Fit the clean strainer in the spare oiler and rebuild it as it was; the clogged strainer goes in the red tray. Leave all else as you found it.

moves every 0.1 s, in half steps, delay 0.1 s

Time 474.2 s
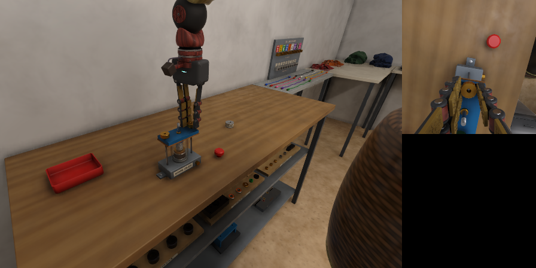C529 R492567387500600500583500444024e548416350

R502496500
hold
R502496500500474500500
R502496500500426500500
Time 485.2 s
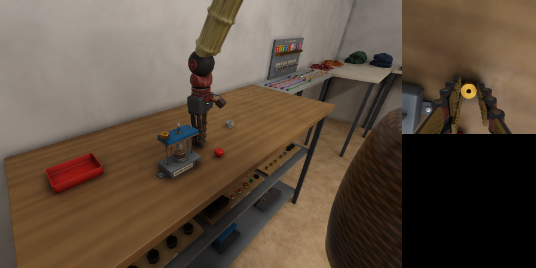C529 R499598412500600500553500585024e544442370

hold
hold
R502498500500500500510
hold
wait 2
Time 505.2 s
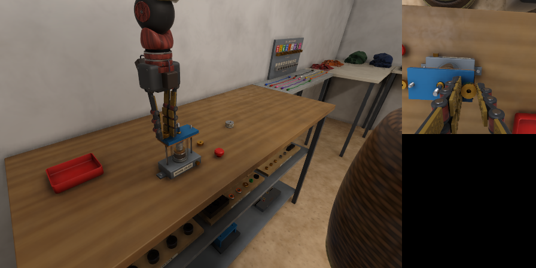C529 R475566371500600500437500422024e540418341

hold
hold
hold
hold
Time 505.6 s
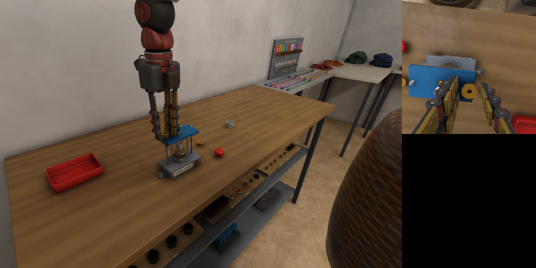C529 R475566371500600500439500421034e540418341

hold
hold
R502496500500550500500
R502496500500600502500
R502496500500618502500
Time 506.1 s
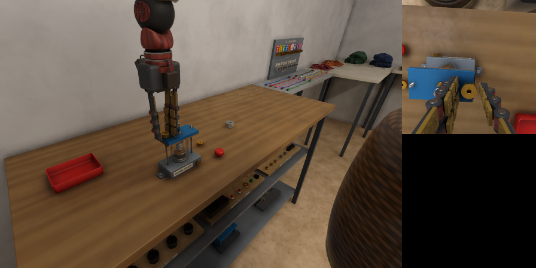C529 R475566371500600500428500431034e540418341

R504496498500620500500
R504496498498620500500
R502496500498618502500
R502496500500618500500
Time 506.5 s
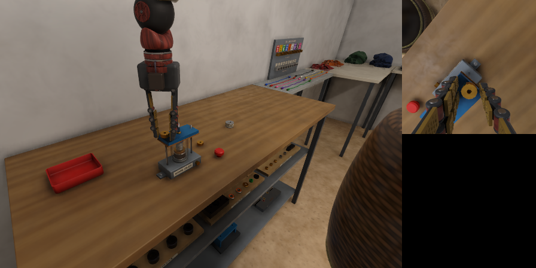C529 R475566371500600500401500513034e540418341

R504496500500620500500
R502496500500620500500
R504496500500620500500
R504496500500620502500
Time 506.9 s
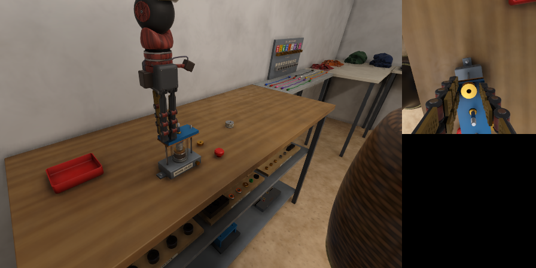C529 R474566371500600500448500586034e540418341

R502496500500618502500
R504496498498618500500
R504498498498620500500
R502496500500620502500
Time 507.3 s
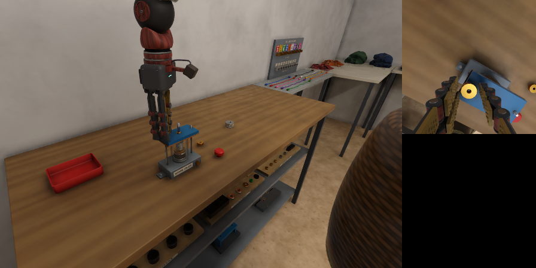C529 R475566371500600500535500594034e540418341

R502496500500618502500
R504496498498618500500
R504496500498620500500
R502496500500620500500
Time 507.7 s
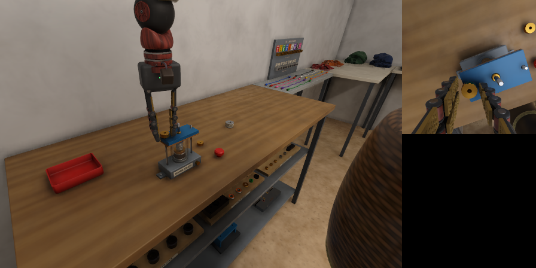C529 R475566371500600500595500531034e540419341

R502496500500610502476
R504496498500568502500
R504496498500526500500
hold
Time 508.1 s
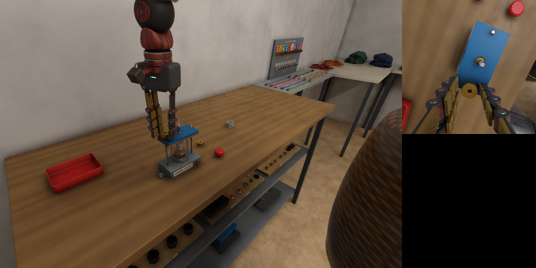C529 R474566371500600500591500459034e540418341

hold
Re487498510
hold
hold
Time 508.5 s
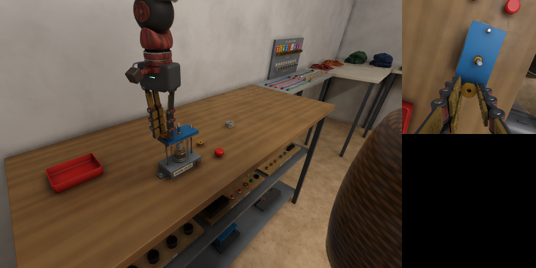C529 R475566371500600500590500457025e539418341

hold
hold
R504496500500492502500
R504496500500450500500
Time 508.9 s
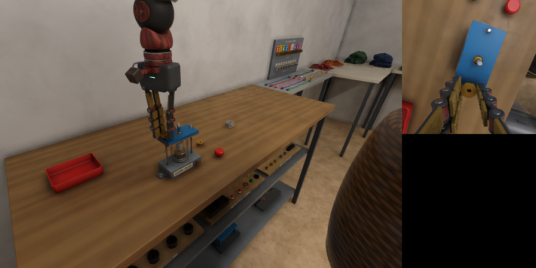C529 R475566371500600500590500457024e539418341

R502496500500406500500
R502496500502384500500
R502494500502380500500
R502494500500380500500
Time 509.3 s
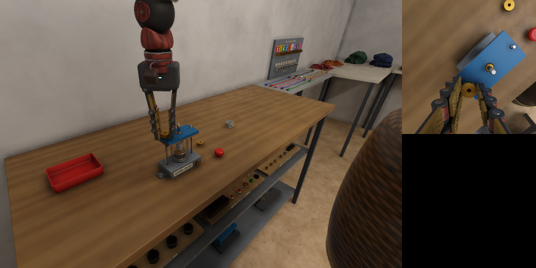C529 R475566371500600500599500514024e539418341

R502494500500382500500
R502494500502382500500
R502494500502380500500
R502494500502380500500
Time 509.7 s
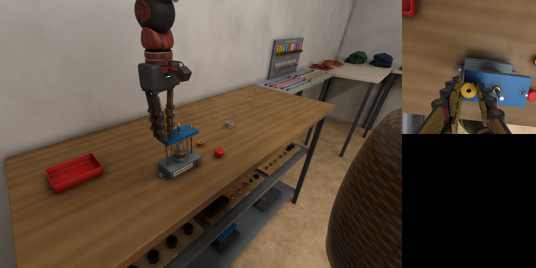C529 R475566371500600500551500586024e539418341

R502494498502380500500
R502492498502380500500
R502492498502380500500
R502492498502380500500
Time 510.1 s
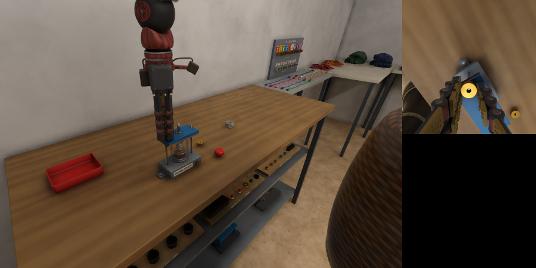C529 R475566371500600500464500593024e539418341

R502492498500382500500
R502492498500382500500
R502492498500380500500
R504492498500380500500
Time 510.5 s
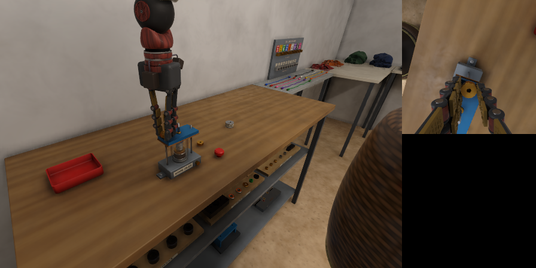C529 R475566371500600500405500530024e539418341

R504490498500380500500
R504490498502380500500
R504490498502390500500
R504492498500430500500
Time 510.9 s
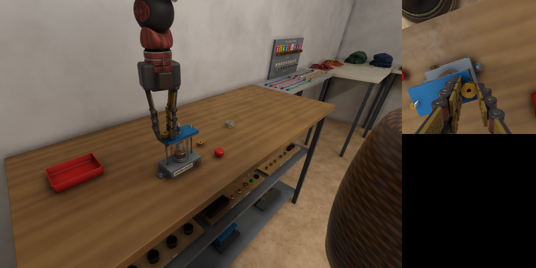C529 R474566371500600501424500435024e540417340

R504498500
hold
R504498500500500500500
hold
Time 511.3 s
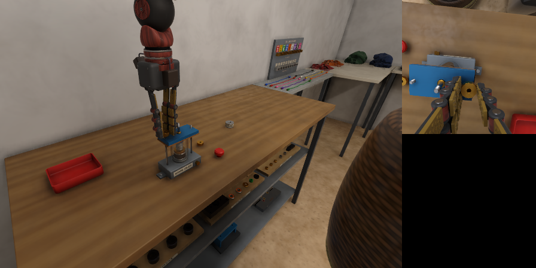C529 R475566371500600500438500421024e540418341

R504492498
R500480498500502500500
R496468497500504500500
R475472491500516500500
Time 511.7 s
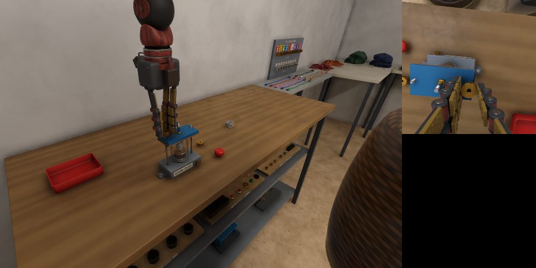C529 R474563371500600500438500422024e541416340

R452490486500530500500
R431522480500548500500
R421550477500560502500
R429576480500566502500
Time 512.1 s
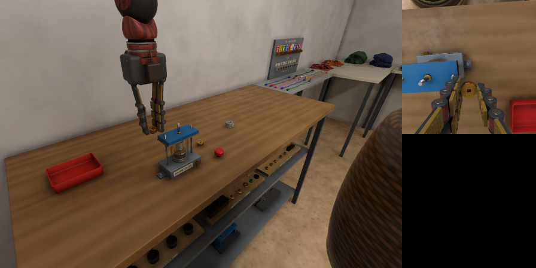C529 R464563368501600500422500437024e535420339

R444588485500568502500
R467598490500564504500
R483598494500554504500
R498582496500532504500
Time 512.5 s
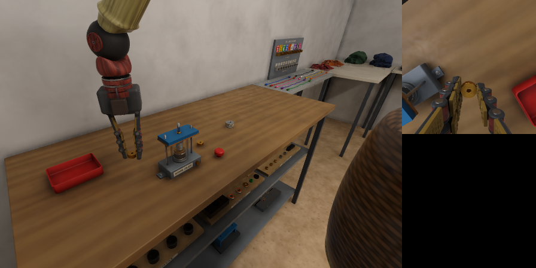C529 R451583365501600500402501481024e522438339

R502560498
R502536500
R504520500
hold
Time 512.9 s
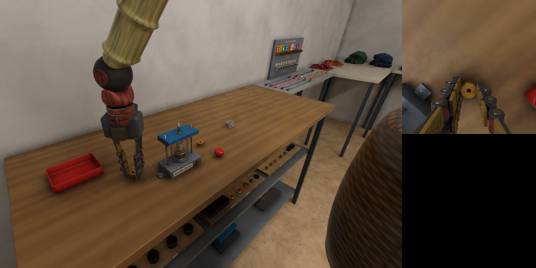C529 R450597364500600500400500495024e518449340

R504498500
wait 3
R504498500500500500510
hold
hold
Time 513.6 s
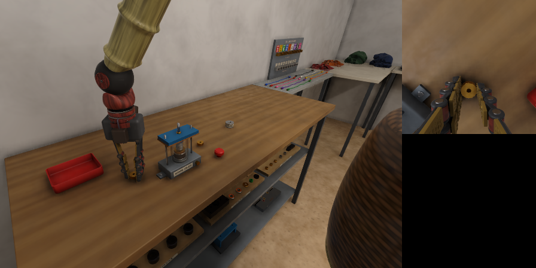C529 R450598364500600500400500495024e518450340

hold
hold
hold
R502490498
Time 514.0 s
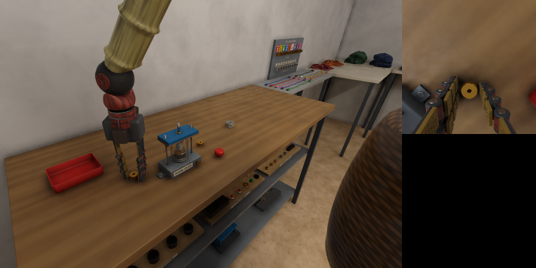C529 R450599365500600500400500495034e518450341

R502476498
R502454500
R502426500
R506406499500504500536
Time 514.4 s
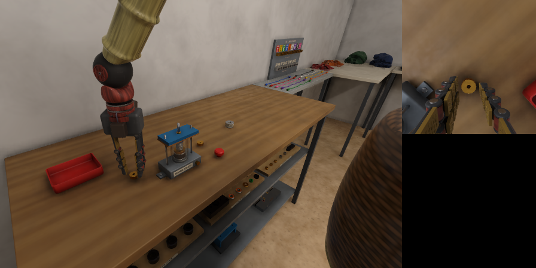C529 R450592365500600500400500495034e519447340

R510392501500520500500
R517388504500536500500
R532394512498546498500
R551408522498550498500
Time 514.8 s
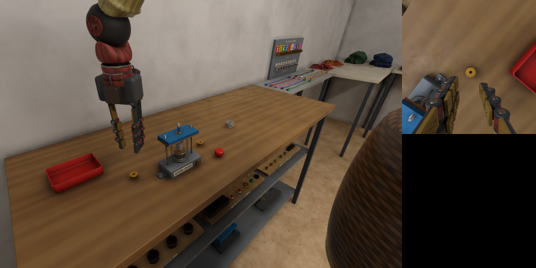C529 R452570365499600501401499513034e526431338

R572436532500552498500
R587464538500554498500
R598496541498554498500
R596518543500552500500
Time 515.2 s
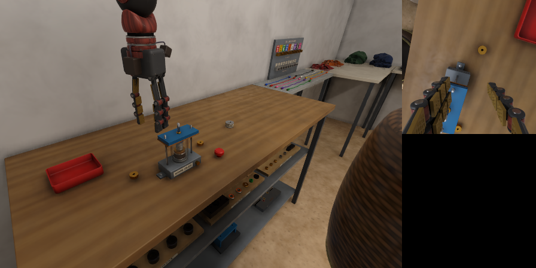C529 R468559372499600500414499551065e538418340

R581534535500542500500
R557538523500528498500
R529538511500514498500
R510536501
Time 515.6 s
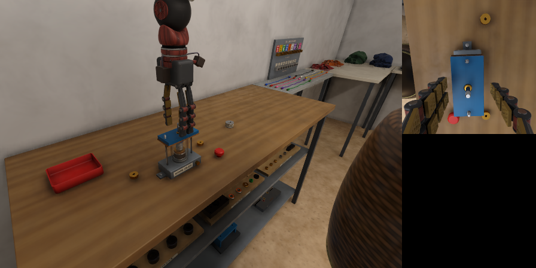C529 R483566379499600500431500572070e544416345

R502534500
R504532500
R504522500
R504512500
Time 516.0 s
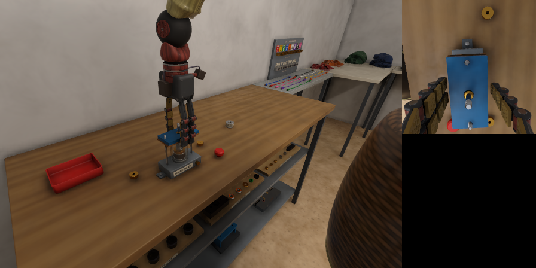C529 R483575379500600500431500573070e541421347

R502504500
hold
hold
hold
R502496498
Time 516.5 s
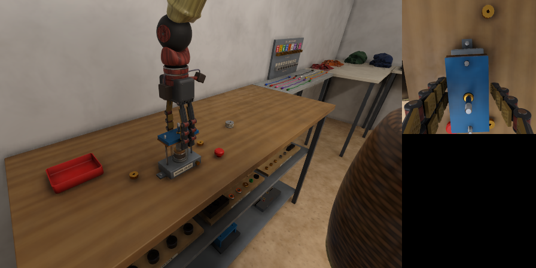C529 R483576380500600500431500573070e540423348

R502496498502500500476
hold
hold
hold
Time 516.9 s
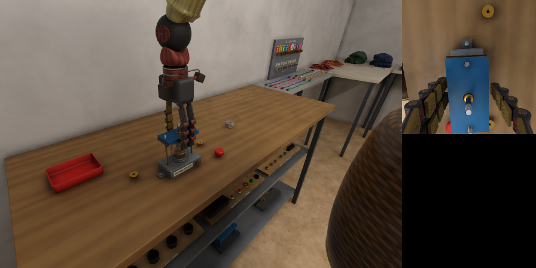C529 R483576379500600501431500573070e540423347

hold
hold
hold
hold
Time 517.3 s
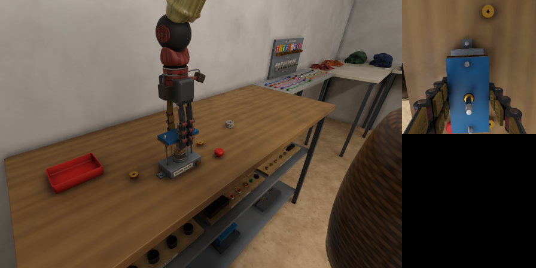C529 R483576379500600501431500573055e540423347

hold
hold
R502494500
R504478500
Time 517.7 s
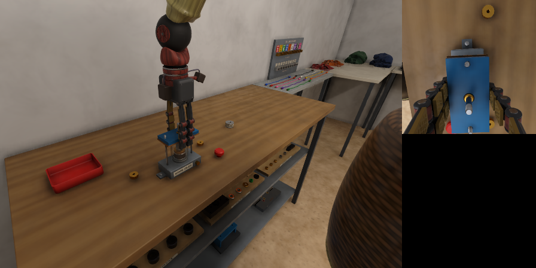C529 R483576379500600501431500573055e540423347

R504456500
R504438498
R504430498
R502428500
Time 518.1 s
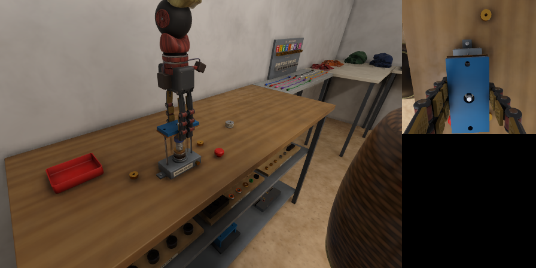C529 R483565379500600501431499573055e545416345

R502430500
R502432500
R502432500
R504432500
